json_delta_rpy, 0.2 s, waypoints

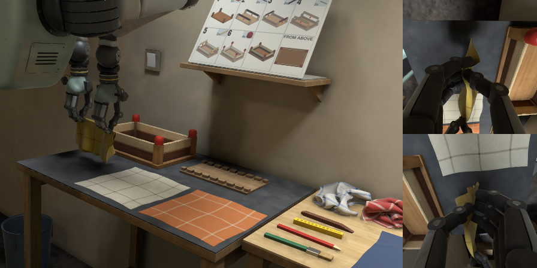R 435 4 150, 7 -1 -100, -97 21 -7, 0, tips 0 -3 143, 23 18 145, 0 14 147, -23 6 145. L 477 170 150, 7 -1 -100, 97 -21 7, 0, tips 0 -3 142, 23 -3 144, 0 -20 146, -23 -13 145. Base. Camera -612 -873 480, 86 44 -24, 48 -88 9

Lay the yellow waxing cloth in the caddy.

{"right": {"position": {"x": 18.8, "y": -9.4, "z": 0.4}, "rotation": {"roll": -0.5, "pitch": -2.4, "yaw": 0.5}, "thumb": {"thumb_x": 0.0, "thumb_y": 8.8, "thumb_z": -4.7}, "index": {"index_x": 0.0, "index_y": -0.3, "index_z": -0.3}, "middle": {"middle_x": 0.0, "middle_y": -9.2, "middle_z": -3.0}, "ring": {"ring_x": 0.0, "ring_y": -2.6, "ring_z": -1.1}}, "left": {"position": {"x": 17.6, "y": -9.7, "z": -0.9}, "rotation": {"roll": -0.5, "pitch": -2.8, "yaw": 0.5}, "thumb": {"thumb_x": 0.0, "thumb_y": -6.9, "thumb_z": -4.0}, "index": {"index_x": 0.0, "index_y": 0.0, "index_z": -0.8}, "middle": {"middle_x": 0.0, "middle_y": 7.7, "middle_z": -2.1}, "ring": {"ring_x": 0.0, "ring_y": 1.1, "ring_z": -0.1}}, "base": {"forward": 0.0, "left": 0.1, "turn_left": 0.0}}
